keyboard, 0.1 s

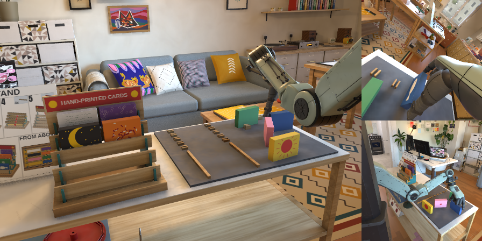R 394 382 1084, 0 100 0, 96 0 27, 83, tips 19 -13 147, 20 125 148, 8 52 89, -13 48 79. Base. Camera 469, -1 35 94, 100 4 0

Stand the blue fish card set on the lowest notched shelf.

> x8 thumb 0 4 1 index -1 -6 1
